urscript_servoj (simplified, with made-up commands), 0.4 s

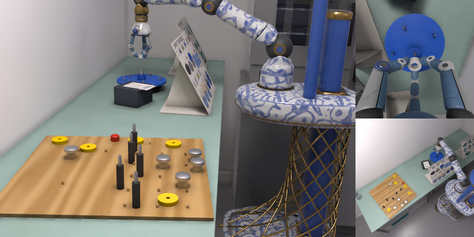R joints 2 54 -17 42 14 85 22, 672 -93 168, 1 1 -100, 81 -59 0, 24, tips 0 -20 146, 17 10 146, -18 10 146. Torso joints 583. Base. Camera 256 1880 530, 11 -94 -32, -99 -13 2
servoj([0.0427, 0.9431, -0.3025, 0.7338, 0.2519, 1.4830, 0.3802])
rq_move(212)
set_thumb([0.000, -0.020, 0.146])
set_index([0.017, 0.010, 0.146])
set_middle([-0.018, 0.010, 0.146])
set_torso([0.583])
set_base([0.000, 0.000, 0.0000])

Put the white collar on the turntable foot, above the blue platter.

servoj([0.0440, 0.9437, -0.3024, 0.7328, 0.2521, 1.4834, 0.3793])
rq_move(238)
set_thumb([0.000, -0.011, 0.142])
set_index([0.008, 0.003, 0.142])
set_middle([-0.008, 0.002, 0.141])
set_base([0.000, -0.011, 0.0002])
